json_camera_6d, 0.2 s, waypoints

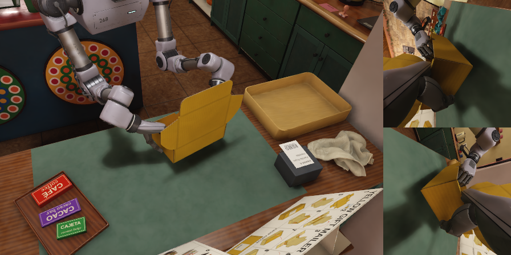R -104 77 1053, 37 87 32, 80 -47 37, 12, tips 19 39 123, 22 65 124, 5 66 125, -12 66 122, -32 67 109. L 86 -17 1165, 26 94 24, 78 -35 51, 11, tips 18 -34 124, 22 -60 124, 5 -61 126, -12 -61 122, -31 -62 110. Base. Camera 888, 5 -69 -72
{"right": {"position": [-0.104, 0.077, 1.053], "rotation": [-0.476, -0.115, 0.872, 0.799, -0.471, 0.374], "gripper": 0.012, "thumb": [0.019, 0.039, 0.123], "index": [0.022, 0.065, 0.124], "middle": [0.005, 0.066, 0.125], "ring": [-0.012, 0.066, 0.122], "little": [-0.032, 0.067, 0.109]}, "left": {"position": [0.086, -0.017, 1.165], "rotation": [-0.564, -0.054, 0.824, 0.784, -0.349, 0.513], "gripper": 0.011, "thumb": [0.018, -0.034, 0.124], "index": [0.022, -0.060, 0.124], "middle": [0.005, -0.061, 0.126], "ring": [-0.012, -0.061, 0.122], "little": [-0.031, -0.062, 0.110]}, "base": [0.000, 0.000, 0.000]}

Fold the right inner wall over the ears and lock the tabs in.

{"right": {"position": [-0.122, 0.044, 1.013], "rotation": [-0.529, -0.338, 0.779, 0.796, -0.516, 0.317], "gripper": 0.054, "thumb": [0.016, 0.013, 0.124], "index": [0.024, 0.087, 0.125], "middle": [0.005, 0.083, 0.125], "ring": [-0.014, 0.085, 0.120], "little": [-0.036, 0.085, 0.108]}, "left": {"position": [0.095, -0.066, 1.140], "rotation": [-0.652, -0.273, 0.708, 0.756, -0.308, 0.577], "gripper": 0.049, "thumb": [0.016, -0.014, 0.125], "index": [0.023, -0.082, 0.126], "middle": [0.005, -0.079, 0.126], "ring": [-0.015, -0.085, 0.120], "little": [-0.035, -0.082, 0.109]}, "base": [0.001, 0.000, 0.000]}
